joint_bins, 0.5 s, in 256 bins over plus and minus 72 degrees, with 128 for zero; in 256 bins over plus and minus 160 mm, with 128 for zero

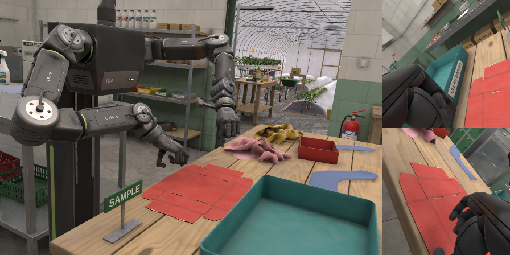R joints 37 48 -74 129 13 -62 54, 404 -73 32, 11 6 -99, 86 50 13, 29, tips 13 11 91, 13 68 91, 5 37 63, -8 34 56, -18 33 50. L joints 100 20 -123 93 48 -9 56, 559 -60 140, 16 -26 -95, -50 81 -30, 0, tips 18 -37 67, 14 -40 105, 5 -36 62, -8 -34 56, -19 -32 50. Torso joints 746. Base. Camera 862 -899 394, -43 87 -23, 89 46 8

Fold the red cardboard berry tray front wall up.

128 128 128 128 128 128 128 92 128 128 128 128 128 128 128 128 128 128 128 128 128 128 128 108 115 118 92 107 173 130 0 128 128 128 128 128 128 128 128 128 128 128 128 128 128 128 128 128 128 128
